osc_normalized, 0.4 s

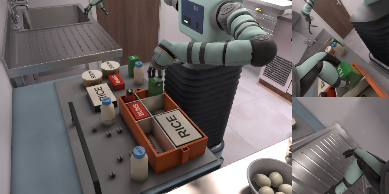R 461 -459 249, 0 1 -100, 100 -9 0, 81, tips 13 -22 96, 18 101 97, 3 101 98. L 398 207 145, 0 0 -100, -1 100 0, 38, tips 12 -12 104, 17 -62 105, 3 -63 105. Base. Camera 780 924 649, -34 -73 -59, -91 42 0

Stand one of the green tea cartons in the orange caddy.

[0.000, 0.000, 0.000, 0.000, 0.000, 0.000, -1.00, 0.000, 0.000, 0.000, 0.000, 0.000, 0.000, 0.000, 0.000, 0.000, 0.003, -0.003, -0.175, 0.000, 0.000, 0.000, 0.42, 0.000, 0.000, 0.000, 0.000, 0.000, 0.000, 0.000, 0.000, 0.000, 0.000, 0.000, 0.000]
